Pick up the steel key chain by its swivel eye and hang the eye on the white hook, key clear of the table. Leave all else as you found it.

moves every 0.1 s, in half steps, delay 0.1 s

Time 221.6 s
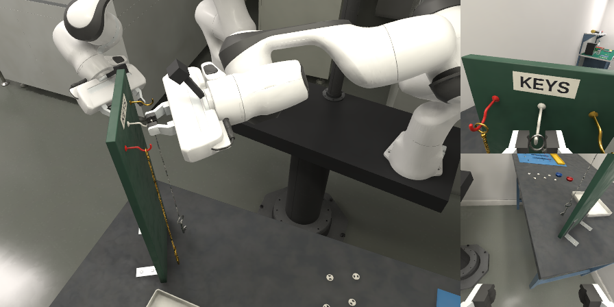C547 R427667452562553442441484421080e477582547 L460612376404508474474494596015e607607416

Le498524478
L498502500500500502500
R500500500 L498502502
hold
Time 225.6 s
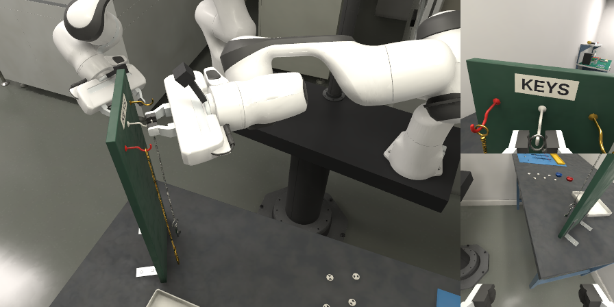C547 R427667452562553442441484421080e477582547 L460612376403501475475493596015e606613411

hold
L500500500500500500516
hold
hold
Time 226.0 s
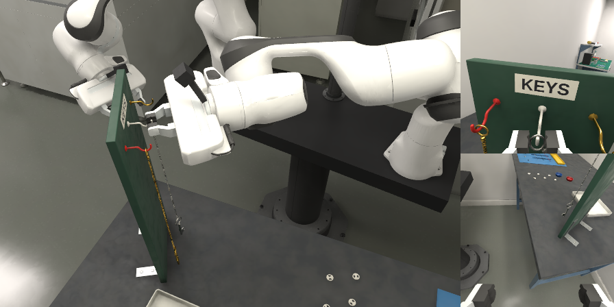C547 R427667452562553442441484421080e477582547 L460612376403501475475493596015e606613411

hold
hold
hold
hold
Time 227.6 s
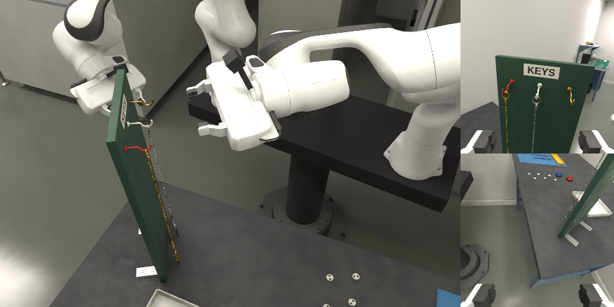C547 R427667452562553443441484421080e477582547 L480610382403500474475492596079e625603410

L500500500
hold
hold
hold
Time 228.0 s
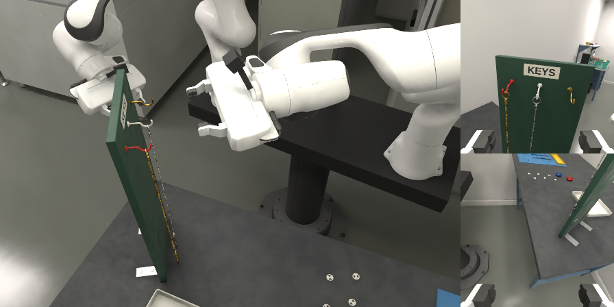C547 R427667452562553442441484421080e477582547 L480610381403501475475492596080e625603410

hold
hold
hold
hold
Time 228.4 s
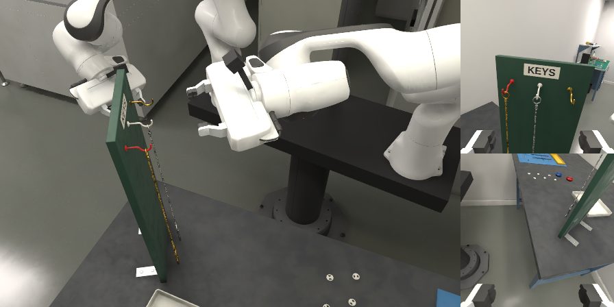C547 R427667452562553442441484421080e477582547 L480610381403501475475492596080e625603410

hold
hold
hold
hold
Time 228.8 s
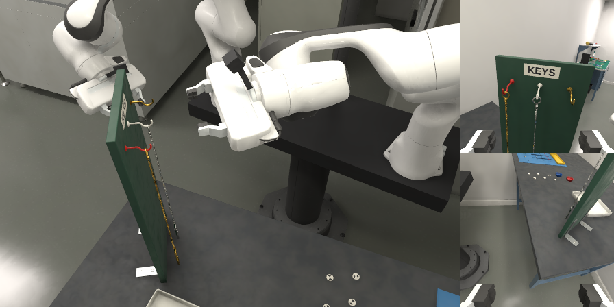C547 R427667452562553442441484421080e477582547 L480610382403501475475492596080e625603410

hold
hold
hold
hold
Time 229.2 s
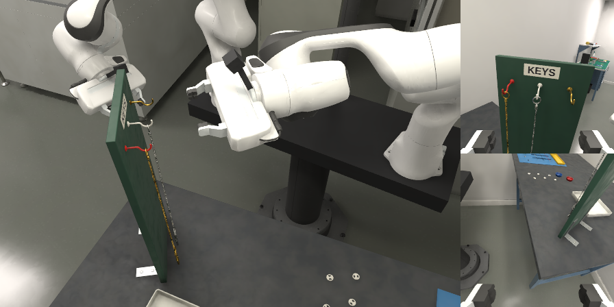C547 R427667452562553442441484421080e477582547 L480610381403501475475492596080e625603410

hold
hold
hold
hold
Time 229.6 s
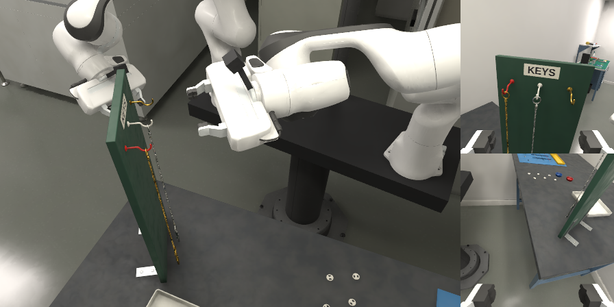C547 R427667452562553442441484421080e477582547 L480610382403501475475492596080e625603410

hold
hold
hold
hold
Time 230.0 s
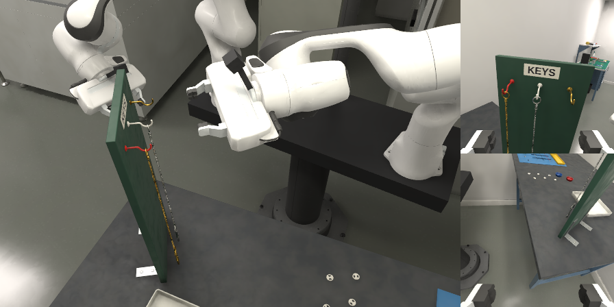C547 R427667452562553442441484421080e477582547 L480610382403501475475492596080e625603410

done
